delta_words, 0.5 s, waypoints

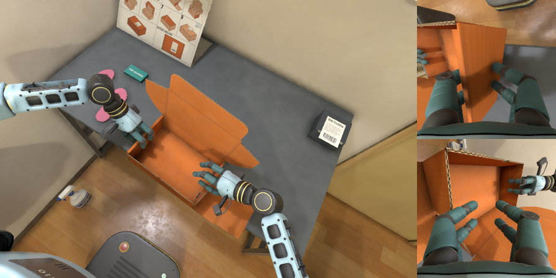R 56 696 215, -71 52 47, -41 -85 32, 29, tips 19 -22 131, 19 23 131, -19 23 131, -19 -25 131. L -141 723 333, 43 86 -28, -72 51 46, 13, tips 19 16 127, 19 -13 126, -19 -14 126, -19 16 128. Base. Camera 1564, 9 90 44, 99 -11 0

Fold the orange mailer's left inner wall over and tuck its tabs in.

R left 1 down 4 away 1 tipleft 1 open 5t500496501i500500500m500500500r500500500 L right 2 down 8 near 1 tipnear 1 tipright 1 close 13t500490497i500505498m500507498r500492497
